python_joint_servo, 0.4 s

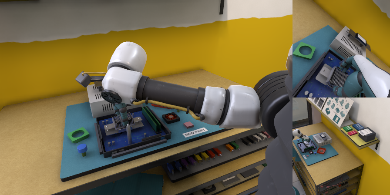R joints 9 2 92 -28 -79 55, 460 -327 65, 0 0 -100, 58 -81 0, 45, tips 14 16 124, 23 76 126, 6 76 125, -10 43 56, -22 42 51. Torso joints 455. Base. Camera 233 118 356, 28 -86 -42, -96 -27 -7
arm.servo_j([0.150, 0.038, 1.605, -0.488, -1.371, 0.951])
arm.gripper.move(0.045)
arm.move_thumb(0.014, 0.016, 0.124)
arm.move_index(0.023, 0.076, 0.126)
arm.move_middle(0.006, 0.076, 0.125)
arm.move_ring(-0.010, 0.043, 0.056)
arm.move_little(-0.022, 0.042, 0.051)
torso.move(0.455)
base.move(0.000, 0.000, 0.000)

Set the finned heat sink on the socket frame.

arm.servo_j([0.147, 0.037, 1.577, -0.493, -1.343, 0.967])
arm.gripper.move(0.030)
arm.move_thumb(0.015, 0.034, 0.121)
arm.move_index(0.022, 0.067, 0.124)
arm.move_middle(0.006, 0.067, 0.123)
arm.move_ring(-0.011, 0.042, 0.056)
